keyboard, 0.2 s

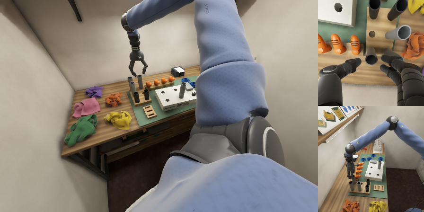R -169 429 843, 0 100 0, -92 0 -40, 53, tips 0 -38 176, 15 37 178, -15 37 178. Base. Head -46 44. Camera 629, 0 70 72, 100 0 0

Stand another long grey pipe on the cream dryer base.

> f5 x1 thumb 0 2 0 index 0 -3 0 middle 0 -2 0
